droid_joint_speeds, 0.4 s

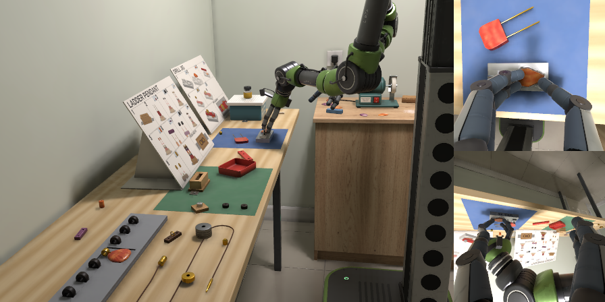R joints -79 -50 134 -54 -91 -22, 261 -121 144, 58 41 -71, -52 85 6, 126, tips 0 -75 146, 12 74 147, -12 74 147. L joints -46 8 83 14 -55 118, 463 -141 40, 41 9 -91, -7 -99 -13, 24, tips 0 23 144, 12 -16 145, -12 -20 147. Torso joints 769. Base. Camera 181 1624 542, 24 -92 -32, -97 -23 -5

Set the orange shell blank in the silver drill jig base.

[0.00, 0.00, 0.00, 0.00, 0.00, 0.00, 0.03, 0.000, 0.012, 0.000, 0.000, -0.012, 0.000, 0.000, -0.012, 0.000, 0.00, 0.00, -0.01, 0.00, 0.00, 0.00, 0.93, 0.000, 0.005, 0.002, 0.000, -0.004, 0.000, 0.000, -0.006, 0.001, 0.000, 0.000, 0.000, 0.000]
